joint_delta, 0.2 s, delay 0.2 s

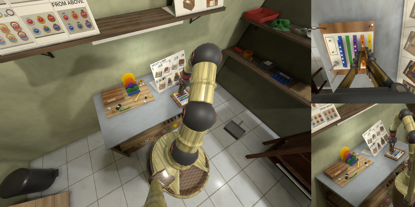R joints 40 25 31 86 0 38 50, 483 -386 44, 1 -1 -100, 100 0 1, 9. Torso joints 191. Base. Camera 31 157 869, 47 -26 -84, -49 -87 0

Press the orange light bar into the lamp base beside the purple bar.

R499495500504499503502491 T499 B500500500
